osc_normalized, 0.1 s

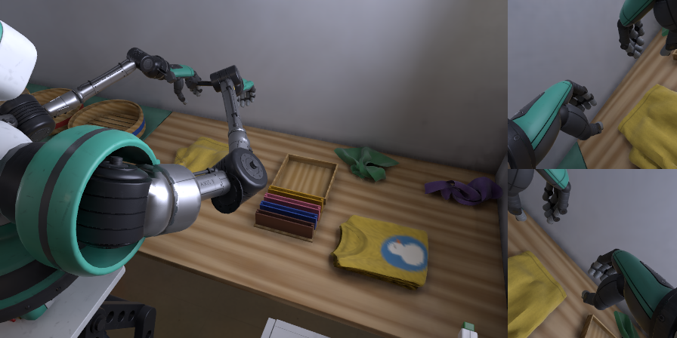R 686 -111 1045, 19 -2 -98, 96 22 18, 34, tips 15 22 124, 21 71 125, 4 72 125, -12 72 122, -28 74 109. L 706 58 1049, 20 -3 -98, -89 42 -19, 34, tips 15 -22 125, 21 -71 125, 4 -71 125, -12 -72 122, -28 -74 109. Base. Camera -257 -536 1680, 71 29 -65, 35 -94 -3

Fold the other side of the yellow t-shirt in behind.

[0.039, -0.007, 0.015, 0.010, 0.020, -0.004, 0.29, 0.000, 0.000, 0.000, 0.000, 0.000, 0.000, 0.000, 0.000, 0.000, 0.000, 0.000, 0.000, 0.000, 0.000, 0.000, 0.040, 0.003, 0.021, 0.006, 0.009, 0.010, 0.29, 0.000, 0.000, 0.000, 0.000, 0.000, 0.000, 0.000, 0.000, 0.000, 0.000, 0.000, 0.000, 0.000, 0.000, 0.000, 0.000, 0.000, 0.000]
